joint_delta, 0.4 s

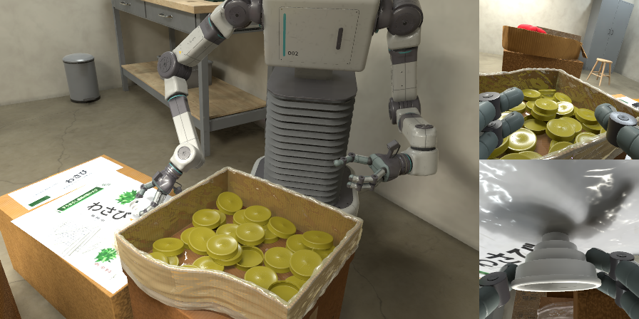R joints 12 53 -42 93 -24 -61 25, 511 -518 369, 48 -57 -66, 71 70 -9, 57, tips 0 -41 145, 12 30 146, -12 37 146. L joints 9 13 3 119 96 -59 23, 584 120 629, 47 -88 0, -87 -47 15, 61, tips 0 40 146, 12 -38 147, -12 -38 147. Torso joints 50. Camera 1503 24 1122, -87 -18 -46, -21 98 1

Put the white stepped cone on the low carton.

R500500500500500500500502t500499500i500501500m500501500 Lt500500500i500500500m500500500
